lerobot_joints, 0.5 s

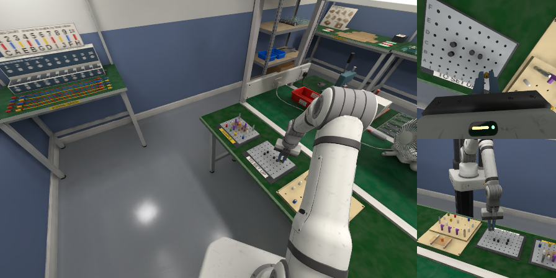R joints 2 49 93 0 38 9, 641 -21 826, -1 0 -100, -19 -98 0, 11. Torso joints 518. Base. Camera 0 175 1551, 66 22 -72, 31 -95 0
{"j1.pos": 2.0, "j2.pos": 49.4, "j3.pos": 93.1, "j4.pos": -0.3, "j5.pos": 38.2, "j6.pos": 9.0, "grip.pos": 10, "t1.pos": 518.4, "forward.pos": 0.0, "left.pos": 0.0, "turn_left.pos": 0.0}

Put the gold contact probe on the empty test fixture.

{"j1.pos": -1.8, "j2.pos": 55.5, "j3.pos": 85.1, "j4.pos": 0.1, "j5.pos": 39.8, "j6.pos": 12.6, "grip.pos": 0, "t1.pos": 518.4, "forward.pos": -0.1, "left.pos": 0.0, "turn_left.pos": 0.0}
